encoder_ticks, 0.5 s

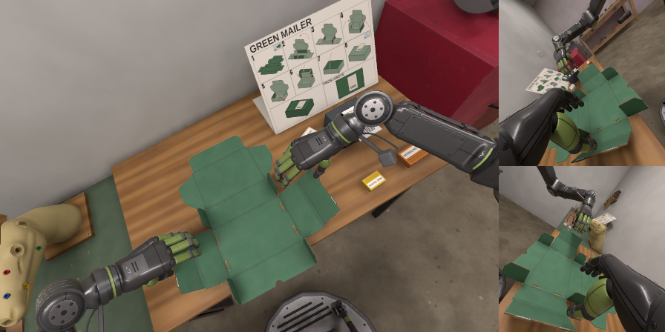R joints 57 52 -54 92 114 -68 -55, 475 -166 163, -1 28 -96, 13 95 28, 75, tips 15 3 124, 21 93 126, 4 94 125, -12 95 122, -28 89 109. L joints 34 52 -27 109 100 -72 -48, 426 173 160, 9 -26 -96, -13 95 -27, 72, tips 15 -5 125, 21 -89 126, 4 -94 125, -13 -94 122, -28 -92 108. Torso joints 424. Base. Camera 263 -31 729, 48 -6 -88, -42 -89 -17
2698,2639,1439,3094,3347,1275,1422,75,15,3,124,21,93,126,4,94,125,-12,95,122,-28,89,109,2434,2639,1743,3284,3189,1225,1497,72,15,-5,125,21,-89,126,4,-94,125,-13,-94,122,-28,-92,108,424,0,0,2048

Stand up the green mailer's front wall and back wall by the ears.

2846,2385,1348,2743,3267,1092,1379,35,15,24,124,21,73,126,4,70,125,-12,72,122,-27,72,109,2408,2654,1665,3492,2986,1250,1616,32,15,-25,124,21,-69,126,4,-70,125,-13,-70,122,-28,-72,109,424,0,0,2048
